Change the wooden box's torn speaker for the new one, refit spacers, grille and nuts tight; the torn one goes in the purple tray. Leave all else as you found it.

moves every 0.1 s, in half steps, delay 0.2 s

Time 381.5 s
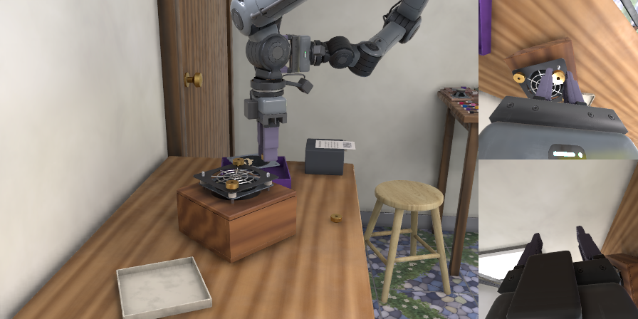C520 R514542583400500493500600500070e629528646 L514583488500600500526500403024e539488425

L502524500
L502522498e498504506
L500512498
L498502500
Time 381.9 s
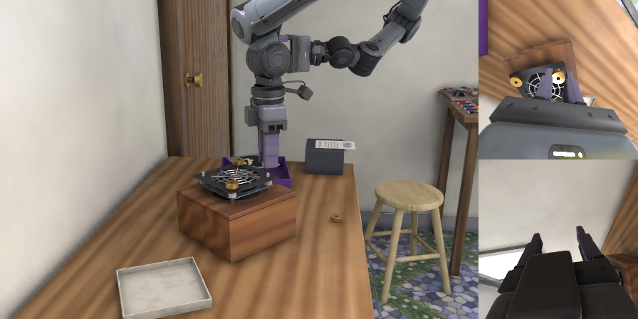C520 R514542583400500493500600500070e629528646 L514588488500600500526500403024e539490425

L500500502500498500500
hold
hold
L498504500
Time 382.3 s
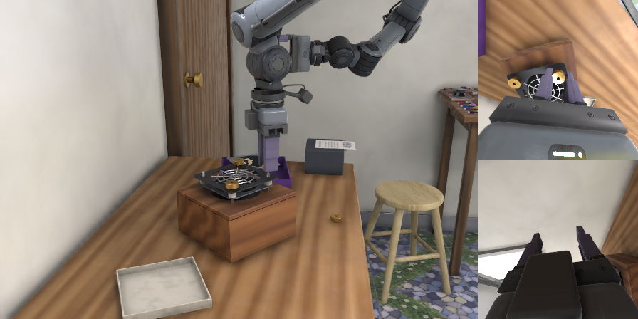C520 R514542584400500493500600500070e628528646 L514589488500600500527500404024e539490426

L498508500
L500510500
L500508500
L500508500
